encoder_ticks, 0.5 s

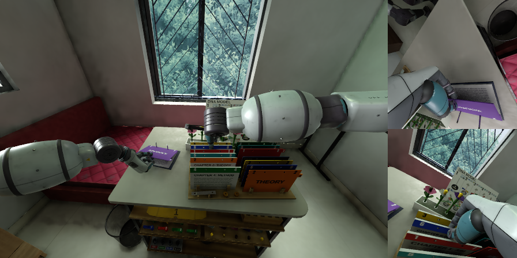R joints 132 38 -108 116 50 -82 101, 751 -92 158, 10 -3 -99, 95 -28 11, 0, tips 21 49 153, 25 67 155, 9 54 90. L joints 106 65 -91 111 -100 36 51, 772 237 59, 89 -28 -36, 45 47 76, 0, tips 21 -47 152, 29 -69 155, 9 -55 79. Torso joints 380. Base. Head 0 32. Camera 243 0 572, 85 0 -53, 0 -100 0
3555,2485,821,3370,2613,1119,3201,0,21,49,153,25,67,155,9,54,90,3249,2786,1009,3310,910,2457,2634,0,21,-47,152,29,-69,155,9,-55,79,380,0,0,2048,2047,2412

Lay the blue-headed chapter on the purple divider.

3575,2484,816,3373,2629,1120,3201,0,23,65,148,28,54,149,9,54,83,3258,2785,1010,3310,932,2482,2630,0,21,-46,152,30,-71,154,9,-56,79,379,0,0,2048,2046,2414
